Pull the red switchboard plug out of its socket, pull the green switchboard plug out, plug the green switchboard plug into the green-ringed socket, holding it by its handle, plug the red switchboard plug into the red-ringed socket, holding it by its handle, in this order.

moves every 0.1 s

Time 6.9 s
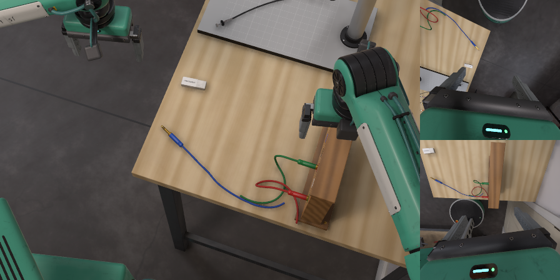C567 R555744356500600500599500488110e577700266 L450747401500600500401500511110e360706379

R499499499 L499499499
B501501495
B504504481
B507507464
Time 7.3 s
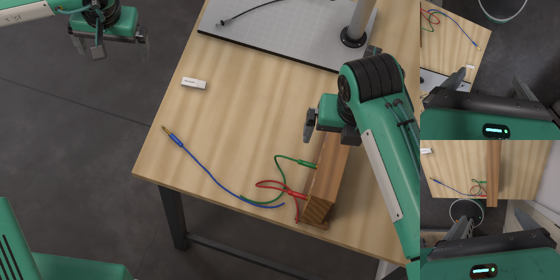C567 R557744352500600500599500484110e576700263 L454747401500600500401500515110e362706382

B510510449
B512512440
B513513436
L498499499 B512512438
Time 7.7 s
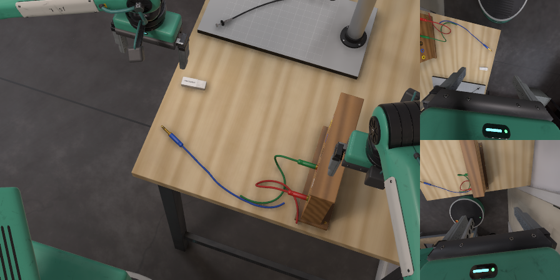C567 R567744333500600500594500467110e570700243 L474747399500600499405500532110e379706396

B510510446
B507507460
B504504477
hold
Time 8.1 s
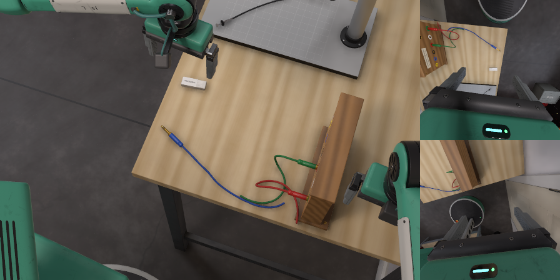C567 R571744320499600500591501458110e564700228 L485747396500600500409500541110e393706404

hold
hold
hold
hold
L503504496499494498460
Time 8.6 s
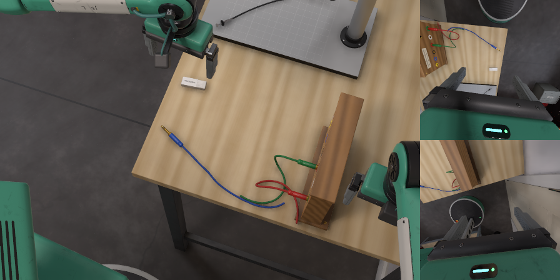C567 R571744320500600500591500458110e563700228 L485747396500600500409500541110e393706404

L509510491498488495460
L518519484496481492460
L525526479494475490460
L529530476493473490464
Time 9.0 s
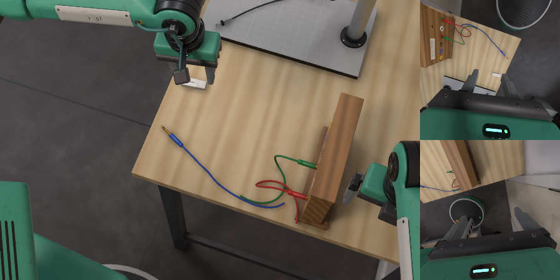C567 R571744321500600500591500458110e563700228 L493755390511599495402511515043e395711405

L531532474492473490500
L532532473490473490500
L531532473489474490500e515517500
L531531474488474490500e514518500
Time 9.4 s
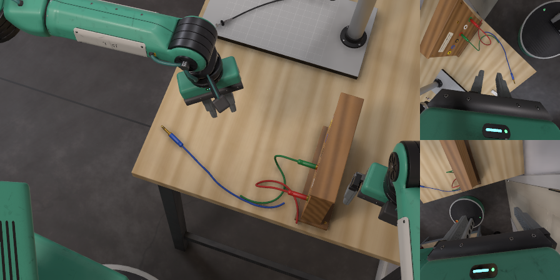C567 R571744321500600500591500458110e563700228 L507769379527596489407524473028e401718405

L531531474487474491500
L531532474486474492500
L532531474485475492500
L532531474484476492500
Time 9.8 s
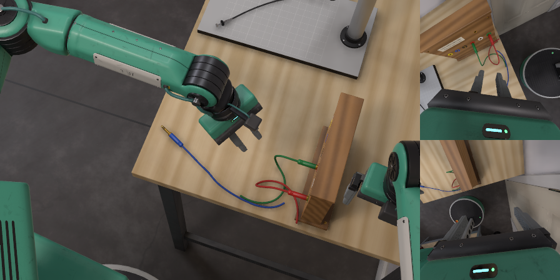C567 R571744321500600500591500458110e563700228 L521783368543589484427524436028e408727405

L531531474483476492500
L529530475483478493500
L528527477484481494500
L523523481487484495500
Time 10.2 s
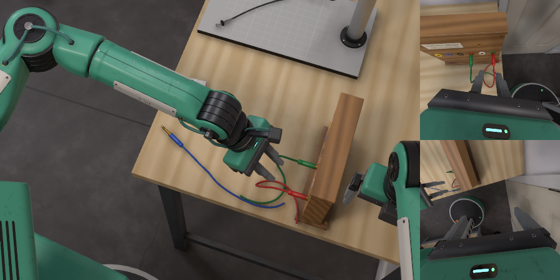C567 R571744321500600500591500458110e563700228 L534796358557580479453510412028e417738402

L518518484489488496500
L512512490493492497500
L506507494496496498500
L502502497498498499500
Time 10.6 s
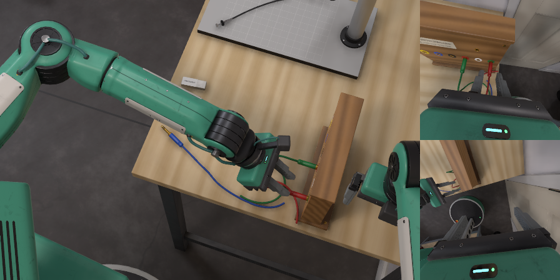C567 R571744321500600500591500458110e563700228 L540803353562575477465501406028e421744400

hold
hold
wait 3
L498498499
hold
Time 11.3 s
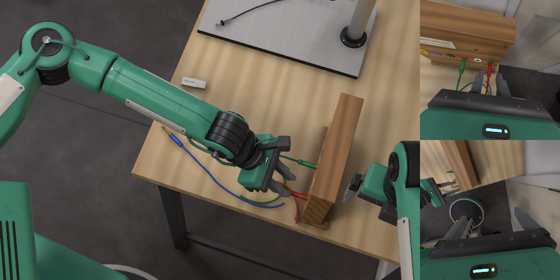C567 R571744321500600500591500458110e563700228 L540803353563574477466500406028e421744400

L498498499
hold
hold
L503504498
L508509497
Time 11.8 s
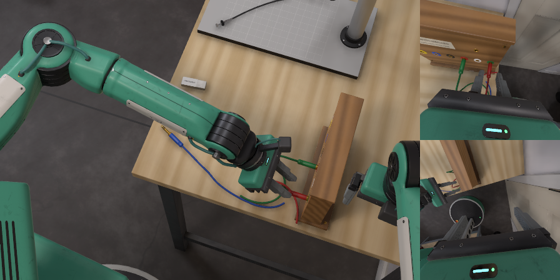C567 R571744321500600500591500458110e563700228 L542804352563574477466500406028e421745399

L512513495500499500500
L513514495e516508489
L510512495
L506507497
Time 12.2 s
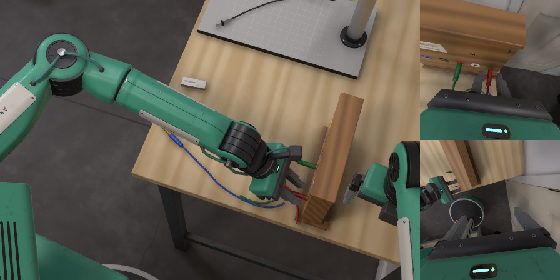C567 R571744321500600500591500458110e563700228 L547810350563575478467500406028e427748395

L502502498
hold
hold
L498499500500499500472
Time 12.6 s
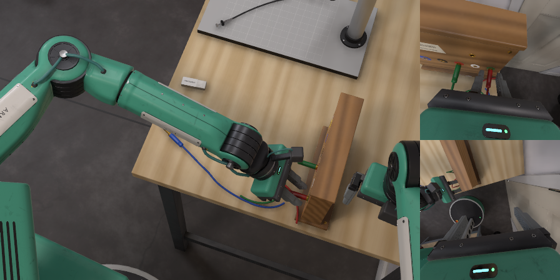C567 R571744321500600500591500458110e563700228 L547810350563575478467500406026e428749395

hold
hold
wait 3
L493499501
L487499504
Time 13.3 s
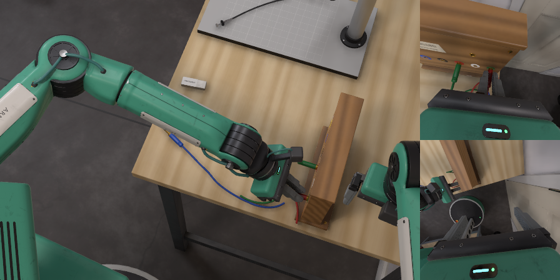C567 R571744321499600500591500458110e563700228 L547810350563574478468500405010e427749395

L477499507
L469499510
L463498514
L465497517
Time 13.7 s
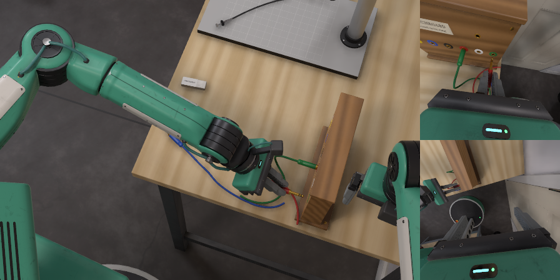C567 R570744321500600500591500458110e563700228 L536810355563574478468500405010e417747402

L474496526500501500500
L484495535
L495493543
L504493547
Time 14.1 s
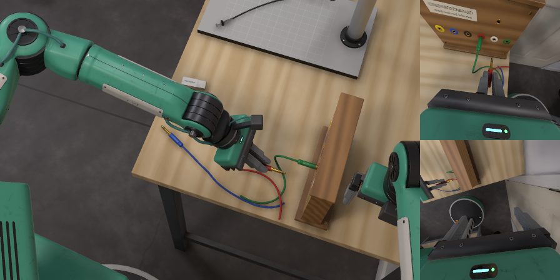C567 R571744321500600500591500458110e563700228 L529808369563574478467500406010e407748407

L511500546
L515510543
L518521536
L520529528
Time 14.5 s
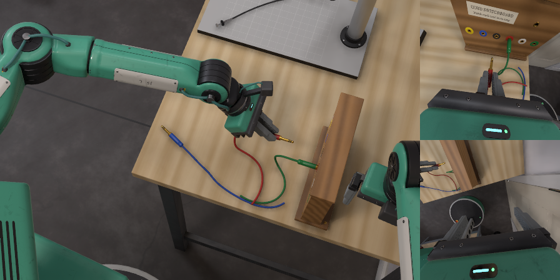C567 R571744321500600500591500458110e563700228 L535812388563575477467499406010e409756405

L518534520
L513532514
L507527507
L502521502
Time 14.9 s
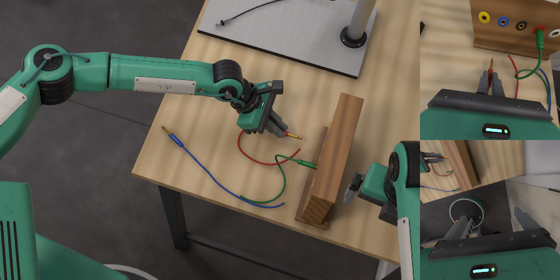C567 R571744321500600500591500458110e563700228 L542826395563574478467500406010e415767400

L499514499
L499508500500500500518
L499504500500500500500
hold
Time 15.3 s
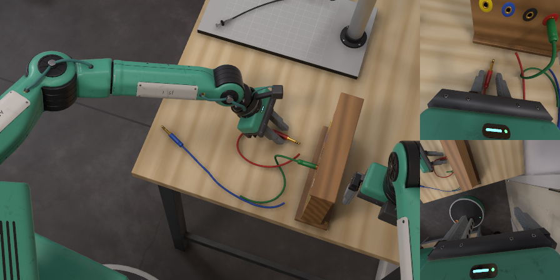C567 R571744321500600500591500458110e563700228 L542831395563574478467500406028e416770399

hold
hold
hold
L499491499
L499482498
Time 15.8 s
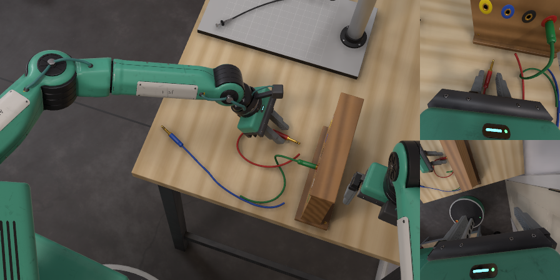C567 R571744321500600500591500458110e563700228 L542829395563574478467500405028e416769399

L499469496e500479505
L500458493
L502452487
L504453481
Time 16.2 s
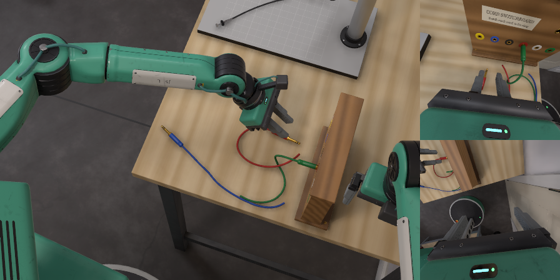C567 R571744321500600500591500458110e563700228 L543812391563574478467500405028e416758402

L506460472
L509470463
L510484460
L510496463
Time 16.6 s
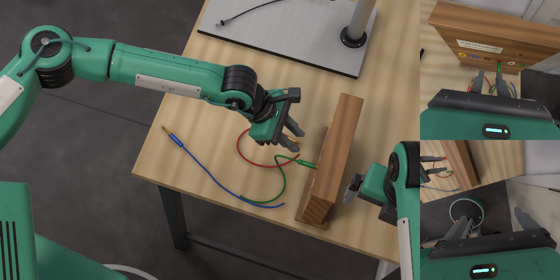C567 R571744320500600500591500458110e563700228 L547802376563575478467500406028e420748400

L510507472
L510515482
L509519490
L509519494
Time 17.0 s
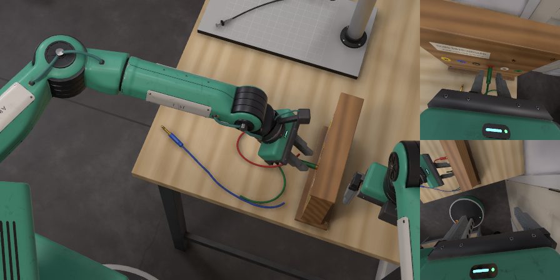C567 R571744321500600500591500458110e563700228 L552808369563574478467500406028e426751396

L506515497
L503509497
L501504499
hold
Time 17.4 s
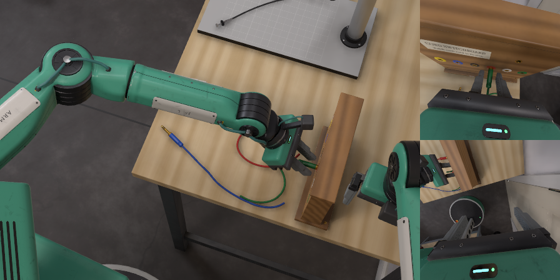C567 R571744321500600500591500458110e563700228 L554812368563574478467500406028e428754394

hold
L498498500500500500472
hold
hold
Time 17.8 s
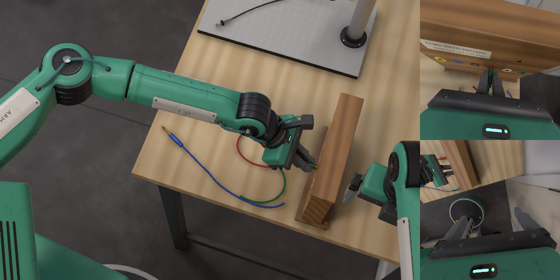C567 R571744321500600500591500458110e563700228 L554812368563575478467500406010e428754394

L499499499
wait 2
L493499501
L487499503
L477499507
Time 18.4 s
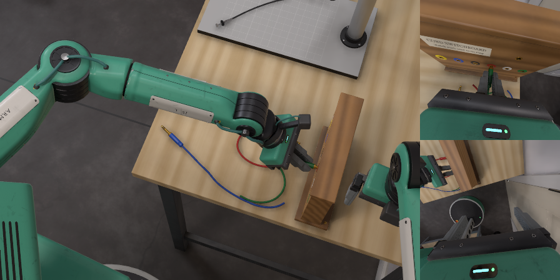C567 R572744320499600500591501458110e563700228 L552812369564574478467500405010e427754395

L469499508
L467499504
L473498494
L482499479
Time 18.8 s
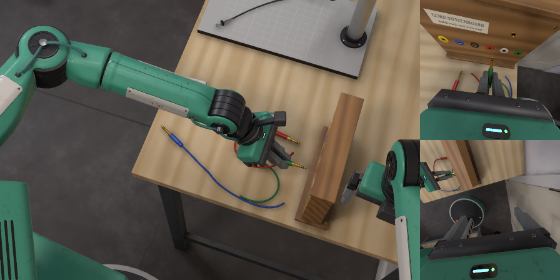C567 R570744321500600500591500458110e563700228 L540812369563574478467500405010e417751402

L487500466
L490499465501500500500e506486497
L493498471e507487496
L497499480
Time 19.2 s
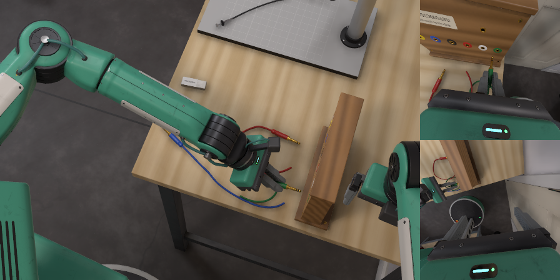C567 R571744320500600500591500458110e563699228 L537812355563575478467500406010e418745401

L501499488
L502499495
hold
hold
hold
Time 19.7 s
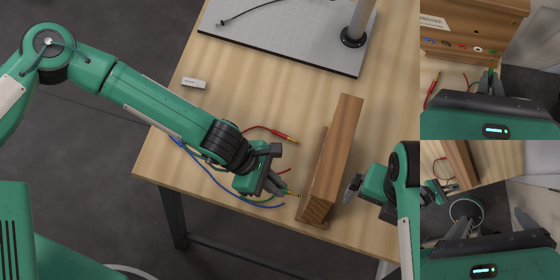C567 R571744321500600500591500458110e564699228 L538812354563575478467500406010e420745400

L501499499
L505499498
L508499496
L510499495
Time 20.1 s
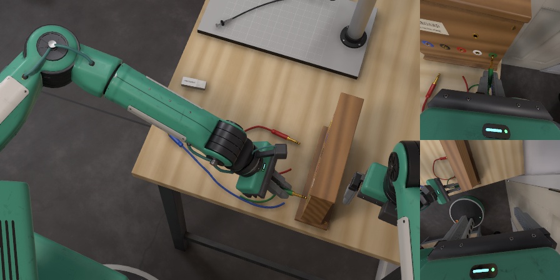C567 R571744321500600500591500458110e564699228 L541812353563575478467500406010e422746399

L513498494
L517498493
L520499492
L520499492
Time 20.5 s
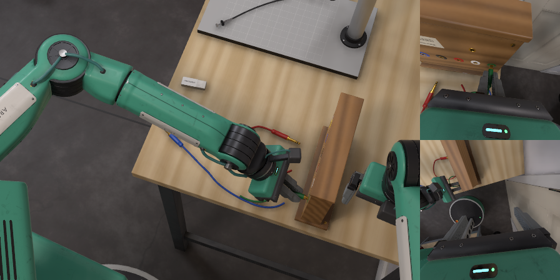C567 R570743321500600500591500458110e564699228 L547812350562575478467500406010e428747395

L517499493
L512499495
L505499498
L499499500
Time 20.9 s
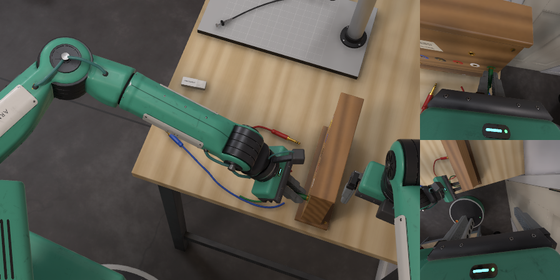C567 R570744321500600500591500458110e564700228 L548812350562576478467500406010e430748393

L497499500
hold
hold
hold
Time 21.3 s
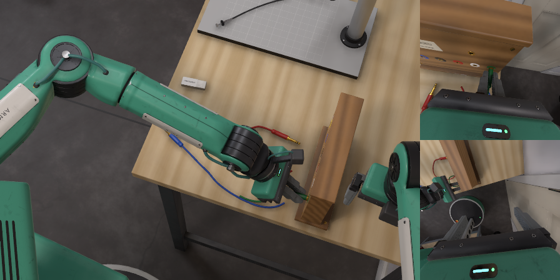C567 R571744320500600500591500458110e564699228 L548812350562575479467500406010e429748394

L499498499499500499518
hold
hold
hold
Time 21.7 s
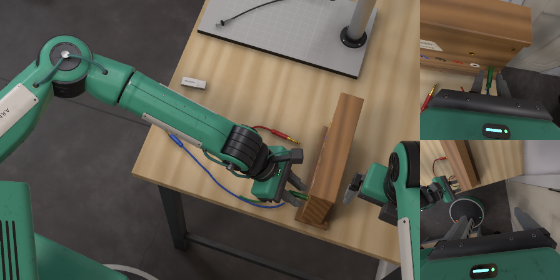C567 R571744321500600500591500458110e564699228 L548812350563575478467500406028e428748394

L498498500
L494493501
L490486503
L484479508
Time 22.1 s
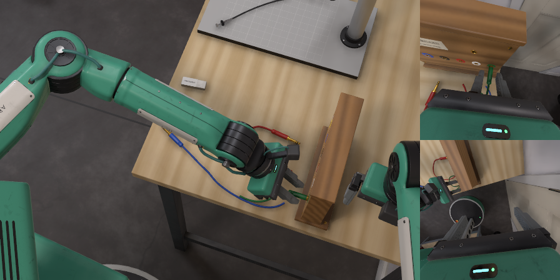C567 R571744321500600500591500458110e563699228 L545808351563574478467500406028e426746396

L481476514500501500500
L484483526500503500500
L490494537500505500500
L494502545500506500500
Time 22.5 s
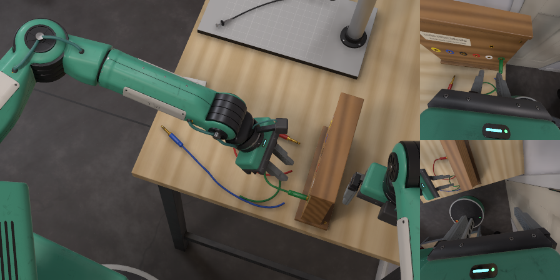C567 R571744321500600500591500458110e563699228 L539803364562575475463500407028e418745402

L495506549500506500500
L495510549500505500500
L494516548500504500500
L495523542500503499500
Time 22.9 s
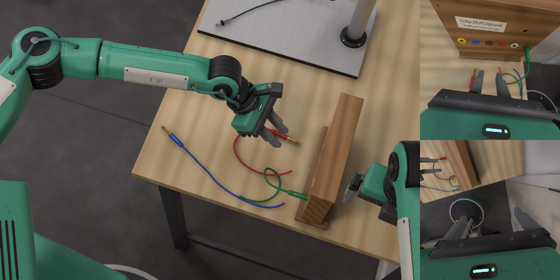C567 R571744321500600500591500458110e564699228 L538809386560575470456500410028e412755404

L496529536500502499500
L497529527
L498525519
L498517511501500500500
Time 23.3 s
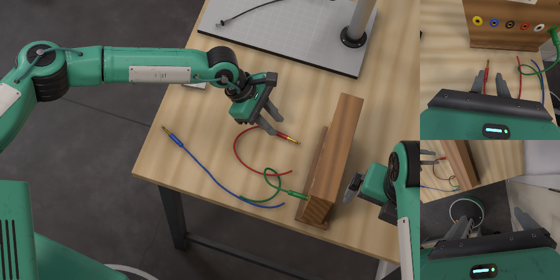C567 R571744321500600500591500458110e564700228 L537821396560574469455500411028e412765402

L498510506
L499503503
hold
hold
hold
